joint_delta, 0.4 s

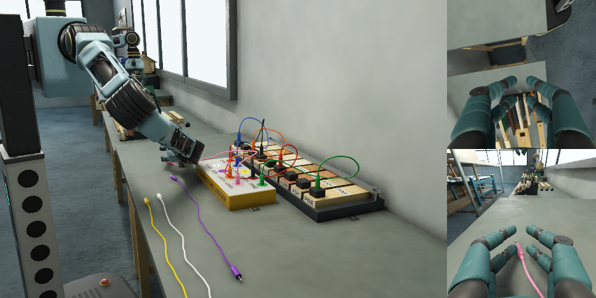R joints 0 62 -43 98 149 -47 -30, 352 -148 49, 17 95 -26, 98 -18 0, 14, tips 19 -15 131, 19 15 131, -19 16 131, -19 -15 131. L joints 70 74 -64 103 91 -98 3, 444 364 228, -4 -8 -100, -91 42 0, 14, tips 19 15 131, 19 -15 131, -19 -15 131, -19 15 131. Torso joints 740. Base. Camera -234 -1320 419, 55 79 -27, 82 -57 -2

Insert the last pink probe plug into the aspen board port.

R482455524455462476499501t500500501i500500500m500500500r500500500 L501500500500500499500499t500500500i500499500m500500500r500501500 B500500500
